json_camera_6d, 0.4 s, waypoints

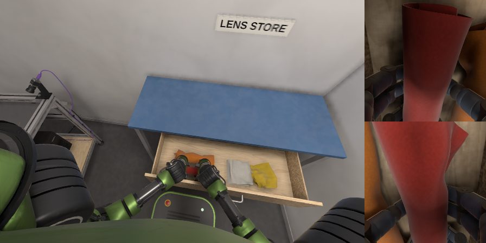R 93 296 904, -17 48 86, -19 84 -51, 33, tips 0 -23 144, 12 26 146, -12 27 147. L 18 287 912, 17 53 83, 13 -85 52, 33, tips 0 25 145, 12 -23 146, -12 -26 147. Base. Camera 1600, 0 -52 -86
{"right": {"position": [0.093, 0.296, 0.904], "rotation": [0.966, 0.253, 0.055, -0.191, 0.839, -0.510], "gripper": 0.033, "thumb": [0.000, -0.023, 0.144], "index": [0.012, 0.026, 0.146], "middle": [-0.012, 0.027, 0.147]}, "left": {"position": [0.018, 0.287, 0.912], "rotation": [-0.977, -0.022, 0.214, 0.132, -0.847, 0.516], "gripper": 0.033, "thumb": [0.000, 0.025, 0.145], "index": [0.012, -0.023, 0.146], "middle": [-0.012, -0.026, 0.147]}, "base": [0.000, 0.000, 0.000]}

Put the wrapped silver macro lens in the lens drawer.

{"right": {"position": [0.093, 0.296, 0.906], "rotation": [0.966, 0.255, 0.054, -0.192, 0.838, -0.510], "gripper": 0.042, "thumb": [0.000, -0.030, 0.145], "index": [0.012, 0.029, 0.146], "middle": [-0.012, 0.029, 0.147]}, "left": {"position": [0.018, 0.287, 0.913], "rotation": [-0.977, -0.022, 0.214, 0.132, -0.847, 0.515], "gripper": 0.042, "thumb": [0.000, 0.031, 0.146], "index": [0.012, -0.030, 0.147], "middle": [-0.012, -0.029, 0.147]}, "base": [0.000, 0.000, 0.000]}
